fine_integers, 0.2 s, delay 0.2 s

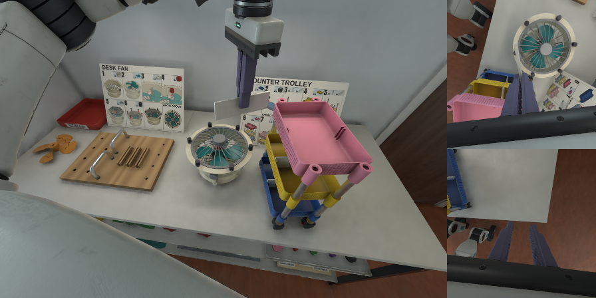R 519 -401 344, 0 0 -100, 18 -98 0, 32. L 489 128 372, -1 0 -100, 72 70 0, 3. Base. Head 23 48. Camera 143 31 598, 62 26 -74, 39 -92 0
51916,-40057,34379,31287,2801,57,3246,48905,12759,37225,-12213,-28859,-20,279,0,0,0,4006,8368

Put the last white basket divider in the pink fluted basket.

51906,-40083,34366,31302,2801,57,3246,50400,3491,40135,-14728,-27733,-36,0,-1,3,5,4004,8369
